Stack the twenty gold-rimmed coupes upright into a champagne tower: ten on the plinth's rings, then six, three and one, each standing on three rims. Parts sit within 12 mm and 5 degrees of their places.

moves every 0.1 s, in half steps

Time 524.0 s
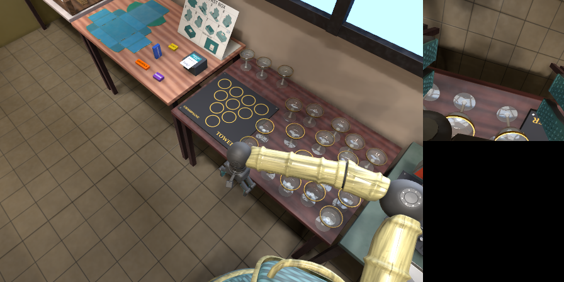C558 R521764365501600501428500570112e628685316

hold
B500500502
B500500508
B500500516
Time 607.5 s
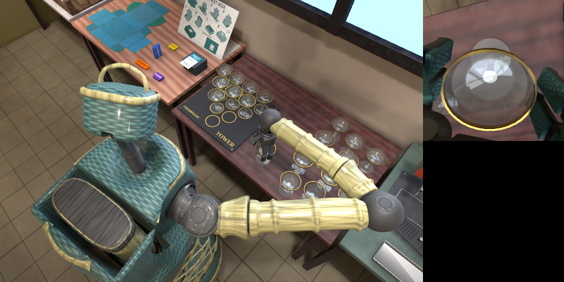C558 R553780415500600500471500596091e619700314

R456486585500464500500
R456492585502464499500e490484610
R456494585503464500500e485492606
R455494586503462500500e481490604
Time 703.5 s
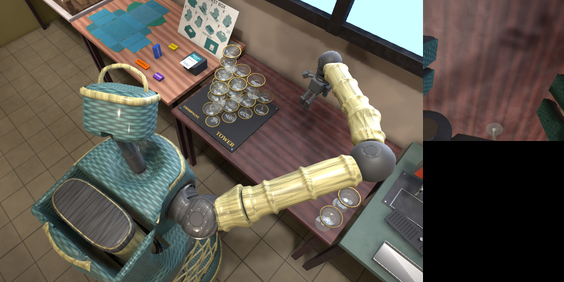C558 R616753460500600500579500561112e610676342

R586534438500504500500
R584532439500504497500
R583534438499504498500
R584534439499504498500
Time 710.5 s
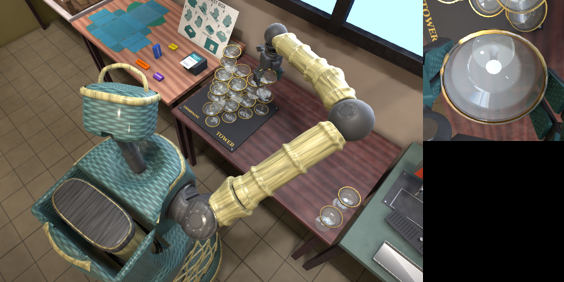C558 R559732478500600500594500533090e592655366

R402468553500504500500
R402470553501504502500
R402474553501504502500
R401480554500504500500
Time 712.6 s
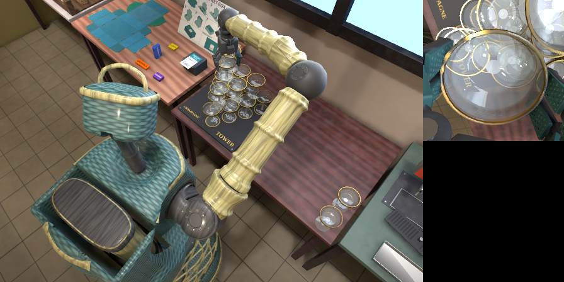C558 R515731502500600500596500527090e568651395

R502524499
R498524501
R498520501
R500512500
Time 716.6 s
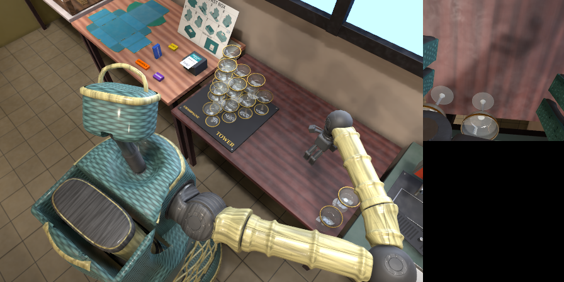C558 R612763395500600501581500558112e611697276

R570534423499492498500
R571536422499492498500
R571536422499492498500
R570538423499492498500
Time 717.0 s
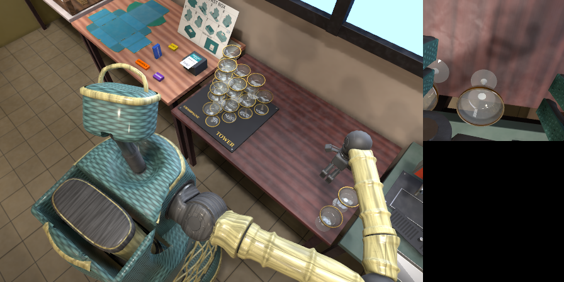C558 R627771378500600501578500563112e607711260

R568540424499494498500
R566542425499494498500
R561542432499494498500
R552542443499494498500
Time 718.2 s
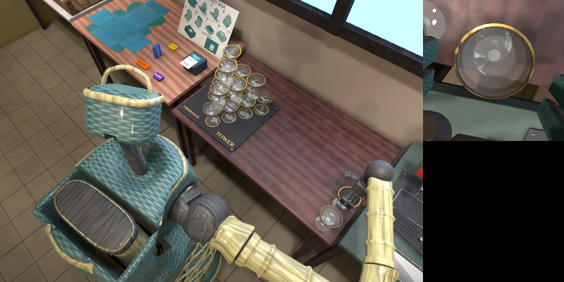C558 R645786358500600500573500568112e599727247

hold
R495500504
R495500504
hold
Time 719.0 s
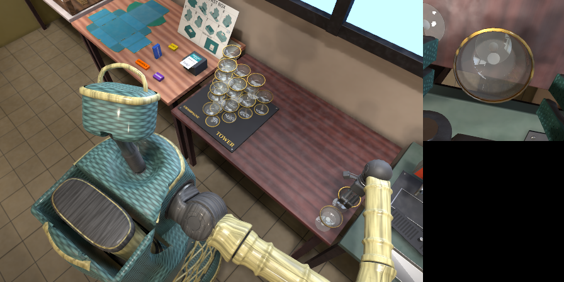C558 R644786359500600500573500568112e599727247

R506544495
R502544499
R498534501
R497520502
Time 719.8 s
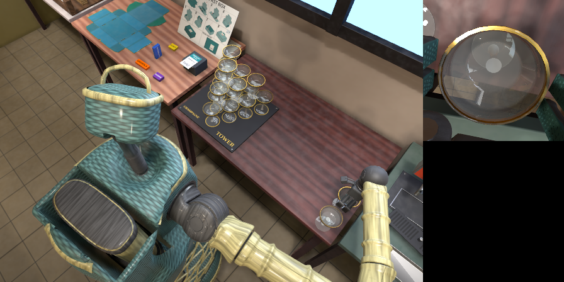C558 R646797358500600500573500568112e600727248

R496498501500500500460
R497498500500500500460
R500500500500500500460
R500500500500500500490
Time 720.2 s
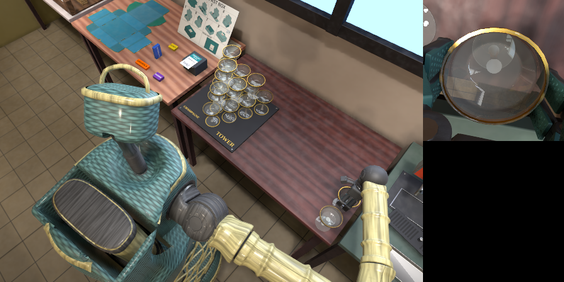C558 R645796358500600500573500568090e599727247

R500486500500500500490
R498470501500500500490
R493450510
R484434525
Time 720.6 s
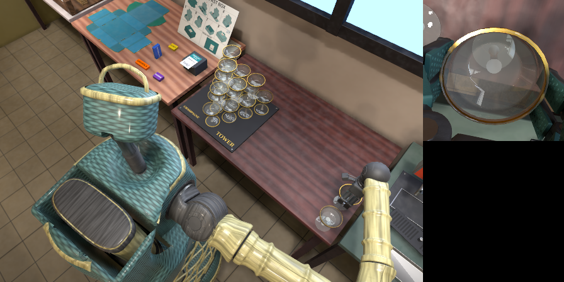C558 R644789360500600501573500568090e599727247

R466428548500496500500
R452430569498492501500
R441438582497490500500
R438444587500490500500
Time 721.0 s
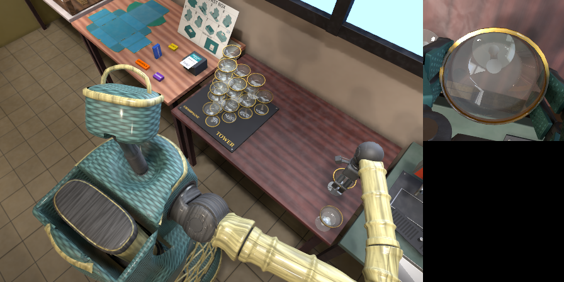C558 R635776374500600499570500572090e605716256

R434450589502490499500
R436452591500490500500e526442568
R436456591500490500500e523442570
R437462590501490502500
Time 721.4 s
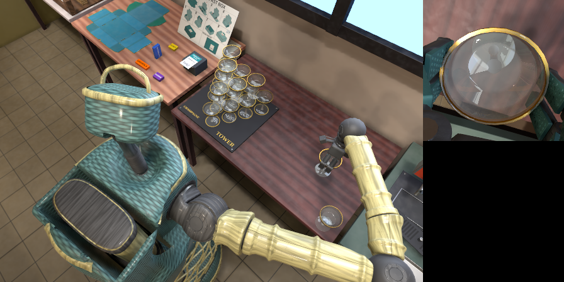C558 R621766393501600499564500577090e610702272

R439462588501490502500
R440464587501490502500
R445466586503492500500
R442464586503492500500
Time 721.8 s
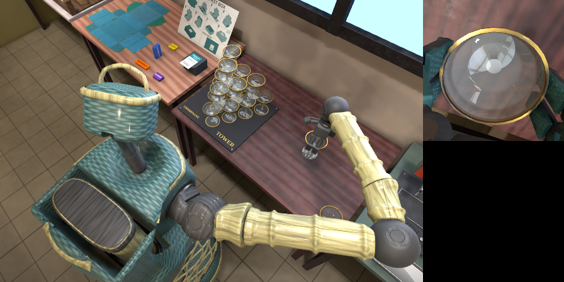C558 R608758411500600500559500581090e613688290

R437460590501490502500
R436460591500490500500
R437462590500490500500e495456594
R439460588501490502500
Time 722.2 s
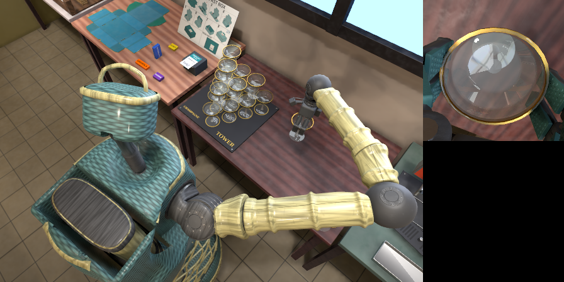C558 R594750430500600499552501585090e612676311

R440462587503490500500
R439460588502490499500
R436460588500490500500
R437462590501490502500
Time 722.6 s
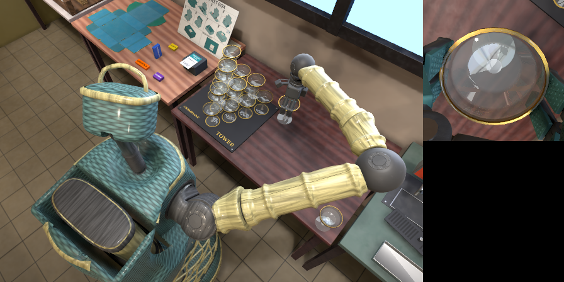C558 R583743447500600499547501588090e608667331

R439464588503490500500
R438462587502490499500
R436460588502490499500
R437462590501490502500
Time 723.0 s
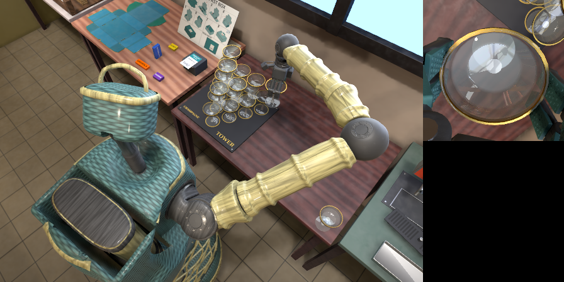C558 R567734468500600500539500592090e601661351

R439462588501490502500
R439464588500492500500
R436466588502492499500
R434468589502490499500
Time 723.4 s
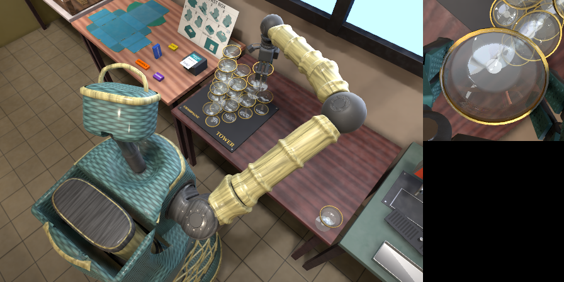C558 R554727487500600499533501594090e591657371

R437474590502490499500
R439484588503490500500
R444500579503492500500
R455512564502494499500
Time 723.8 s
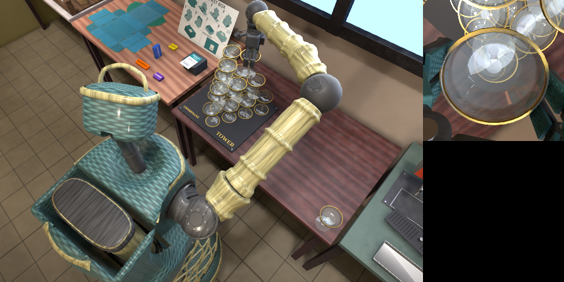C558 R541725505500600499527500596090e579658389

R473522538500496500500
R488524517
R498518504503498500500
hold
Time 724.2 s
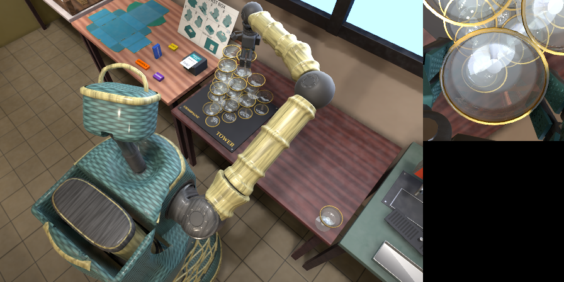C558 R539730509500600500525500597090e576660395

R500498500500500500500
hold
hold
hold
hold
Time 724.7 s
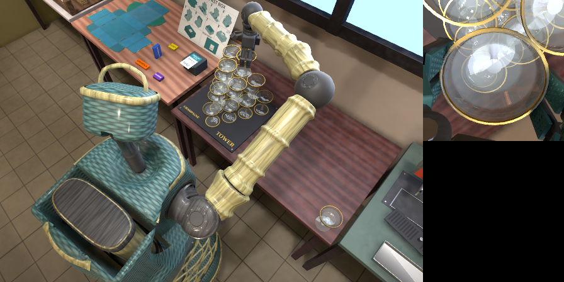C558 R539729509500600500525500597090e576661395

R500498497
R504500495
hold
hold
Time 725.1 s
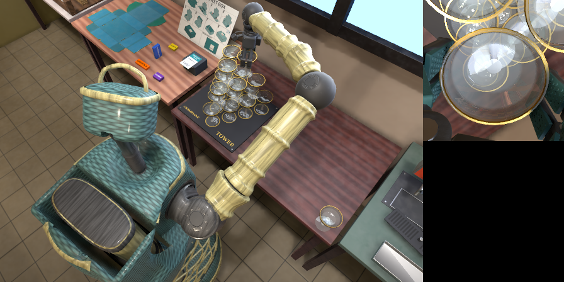C558 R540730508500600500525500597090e577660394

hold
R498506501
R498514501
R500522500
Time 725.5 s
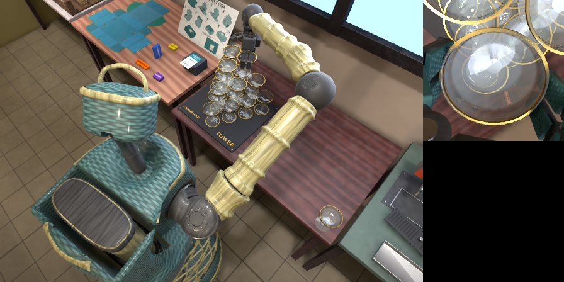C558 R539731508500600500525500597090e577661395

R501524502
R500524500
R497520500
R499512498
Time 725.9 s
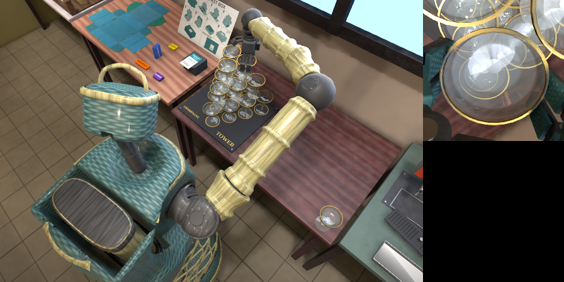C558 R539737508500600500525500597090e578663395

R500506500500500500522
hold
hold
hold
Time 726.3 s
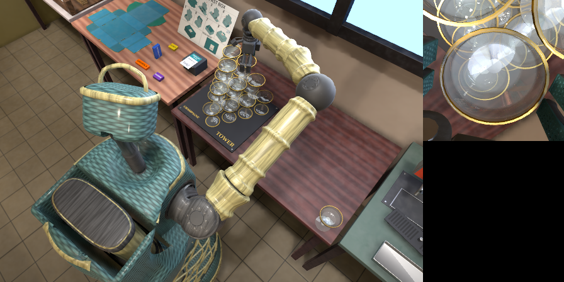C558 R540737509500600500525500597112e578664395

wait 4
R498500501
hold
hold
hold
R499486498
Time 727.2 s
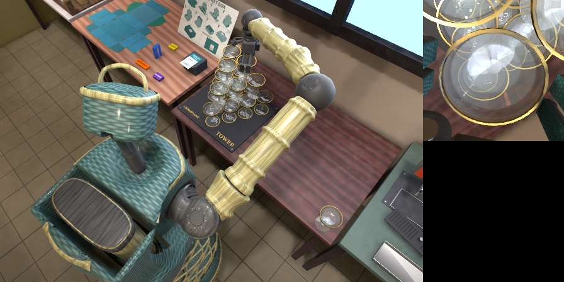C558 R539737509500600500525500597112e578664396

R499470498
R502448493
R505434484
R517438462
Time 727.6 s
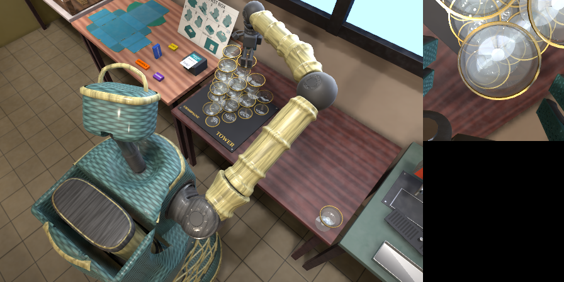C558 R540727507500600500525500597112e578660393

R527456440
R539478418
R545496406
R547514402
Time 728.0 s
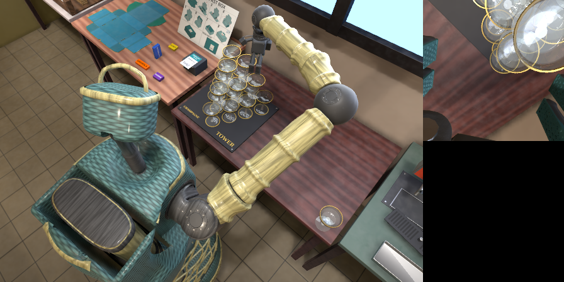C558 R549722489500600501525499597112e586656377

R546524401
R544532402498502501500
R545536404
R544538405
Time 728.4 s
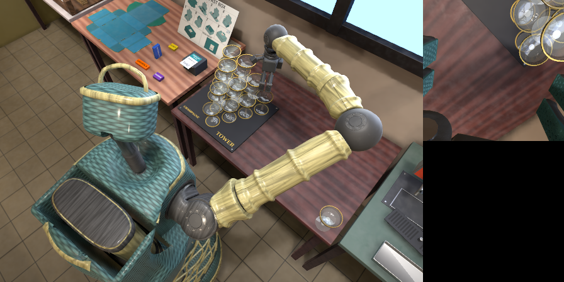C558 R559729468500600501526499597112e598658357

R542538406
R543538408
R543538408
R545538406
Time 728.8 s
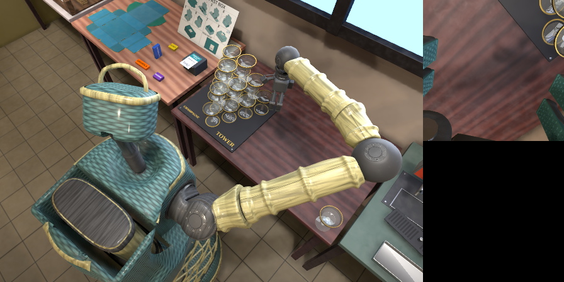C558 R568737448500600501525499597112e606664337

R544540405
R544538405499502498500
R542538406
R543536408
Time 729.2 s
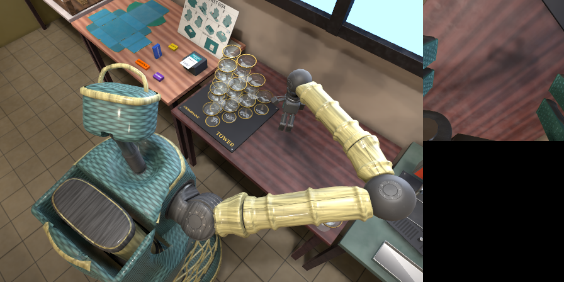C558 R578746427500600501526499597112e611673315

R543538408
R542538406
R542538406
R544538405498502501500
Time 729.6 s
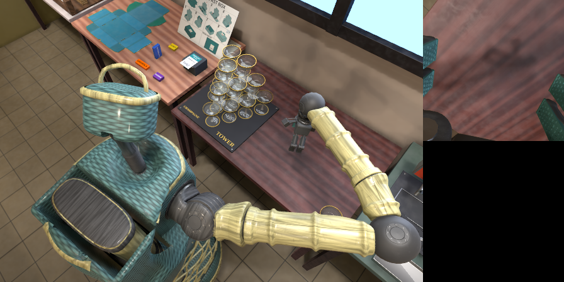C558 R587754407500600501526499596112e613685292

R543538408
R545538406
R543538408
R542538406
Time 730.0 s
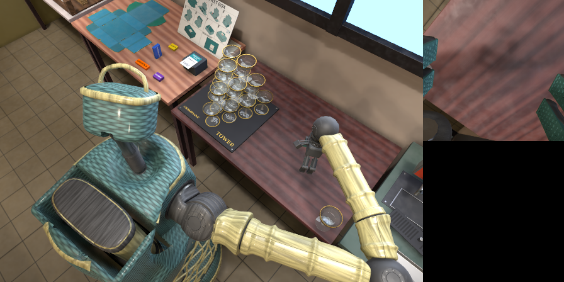C558 R597762387499600501527499596112e609702269

R542538406
R544538405
R545538406
R543538408
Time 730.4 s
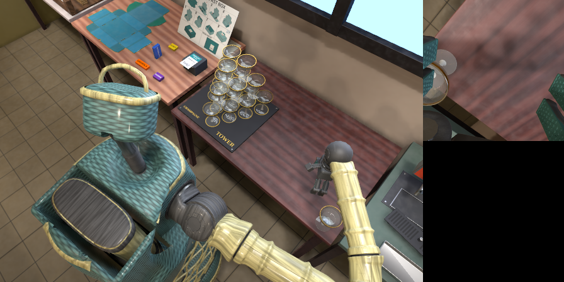C558 R606770369499600501527499596112e601724249

R543540408499502498500
R543540408e438586434
R543540408e436572438
R540538417
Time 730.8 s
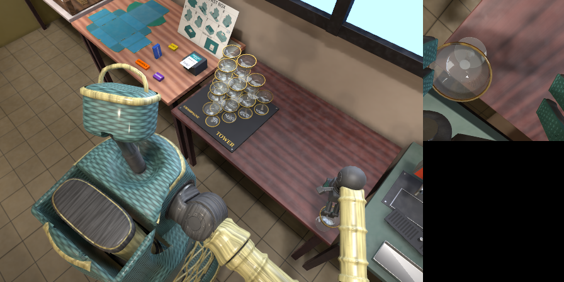C558 R616780347499600501528499596112e587743234

R535538426
R524530449
R516522471
R508510487
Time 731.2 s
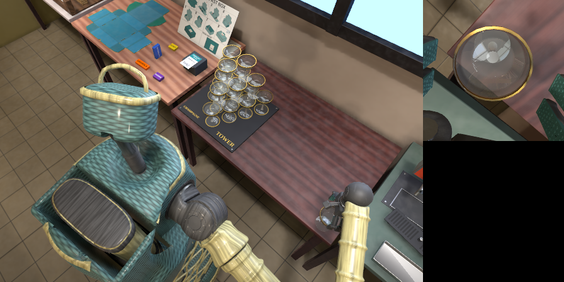C558 R621786337499600501528500596112e579751227

hold
hold
hold
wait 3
R500498503
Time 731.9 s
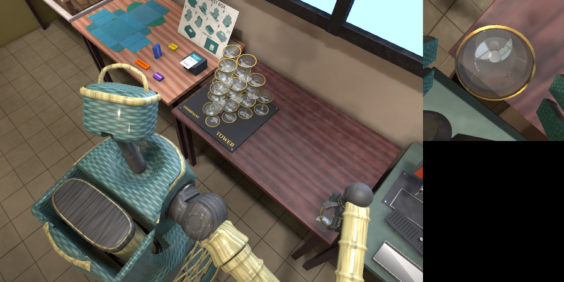C558 R621786337500600500528500596112e578751227

hold
hold
hold
R498512501
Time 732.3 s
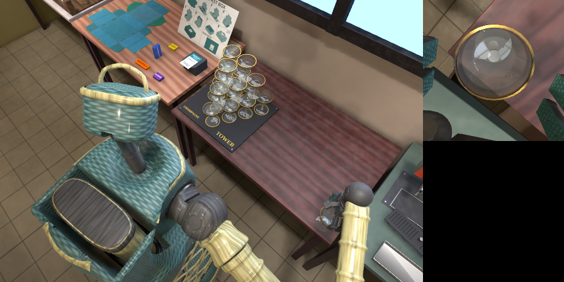C558 R621786337500600500528500596112e578751227

R498528501
R498540501
R497542500
R497532500
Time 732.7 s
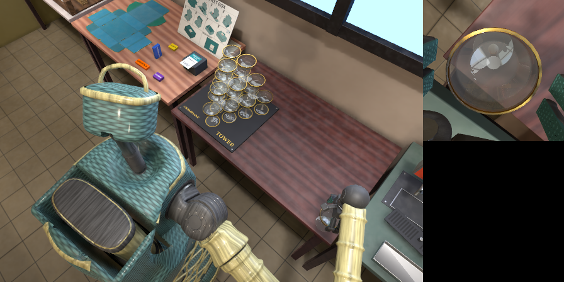C558 R621793338500600500528500596112e578751226

R500520500
R500510500
R498502501
hold
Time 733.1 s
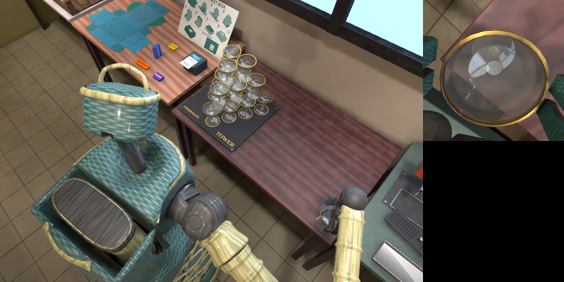C558 R621796337500600500528500596112e577752226

R498498501499500498460
R500498500500500500460
R500498500500500500460
R498500501500500500460
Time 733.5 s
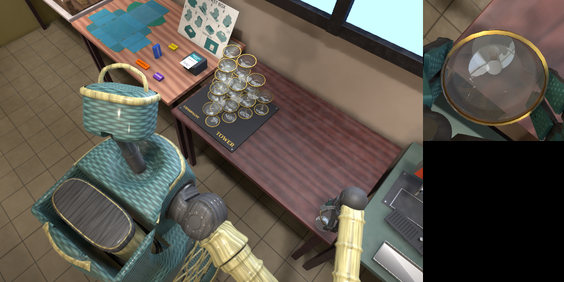C558 R621796337500600500528500596091e577752226

R498502501500500500490
R498500501500500500490
R500498500500500500490
R500486500
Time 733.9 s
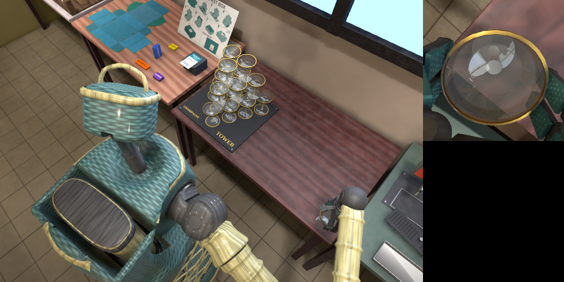C558 R621796337500600500528500596090e577752226

R497468502
R491444514
R484428529
R473422550
